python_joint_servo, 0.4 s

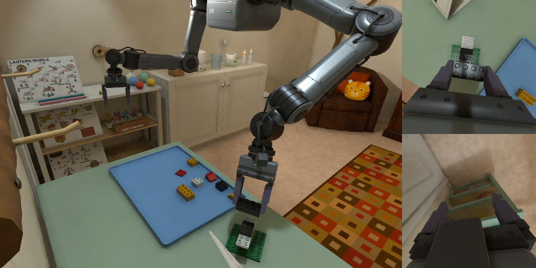R joints 10 -1 1 92 8 -99 82, 496 -247 942, 5 5 -100, -100 2 -5, 94. L joints -42 66 5 101 -28 -35 -72, 314 573 898, 34 26 -91, 62 -79 1, 63. Torso joints 593. Base. Camera 670 964 1357, -42 -79 -45, -89 45 2
right.servo_j([0.167, -0.025, 0.024, 1.612, 0.139, -1.731, 1.431])
right.gripper.move(0.094)
left.servo_j([-0.730, 1.157, 0.086, 1.768, -0.485, -0.606, -1.251])
left.gripper.move(0.063)
torso.move(0.593)
base.move(0.000, 0.000, 0.000)

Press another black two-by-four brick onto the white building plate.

right.servo_j([0.167, -0.024, 0.024, 1.612, 0.140, -1.730, 1.432])
left.servo_j([-0.685, 1.135, 0.038, 1.722, -0.461, -0.610, -1.273])
left.gripper.move(0.049)
